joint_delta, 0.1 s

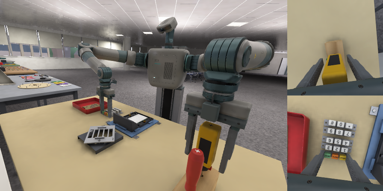R joints 102 45 -119 122 -94 68 -94, 503 -232 19, 0 0 -100, 19 98 0, 67. L joints 99 36 -103 60 100 -87 8, 761 364 131, 0 0 -100, 25 97 0, 77. Torso joints 643. Base. Camera 1103 351 376, -85 -44 -27, -47 88 5

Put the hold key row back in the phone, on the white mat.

R510501505503512507498490 B500500500
